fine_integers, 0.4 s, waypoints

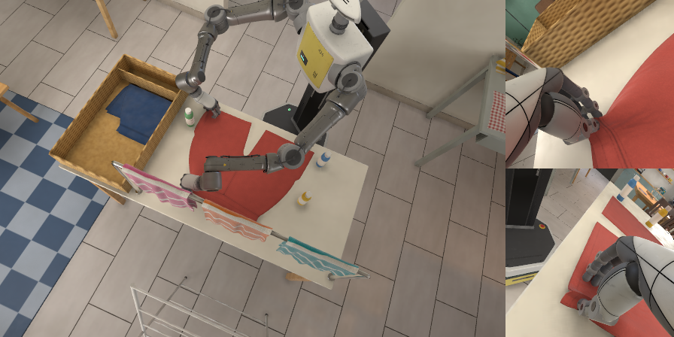R 590 -111 816, -2 3 -100, -63 77 4, 29, tips 15 31 133, 25 76 135, 7 77 135, -11 76 131. L 839 234 835, 0 1 -100, -74 68 0, 0, tips 18 -48 132, 28 -59 135, 6 -59 135, -11 -53 131. Base. Camera 897 668 2218, -24 -26 -93, -89 45 10
59005,-11100,81632,10485,-29478,-608,2937,1541,3072,13294,2457,7555,13543,683,7704,13503,-1119,7623,13144,83933,23408,83543,-12600,28714,48,0,1820,-4760,13248,2831,-5913,13531,635,-5926,13480,-1119,-5339,13139,0,0,0

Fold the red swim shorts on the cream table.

59040,-11268,81243,10474,-29456,-594,4528,1301,1743,13423,2457,7955,13543,682,7904,13503,-1115,7860,13142,83991,23387,83504,-12598,28720,59,0,2118,-7334,11929,2190,-4218,12719,588,-5070,13067,-1120,-5327,13138,8,-12,-3
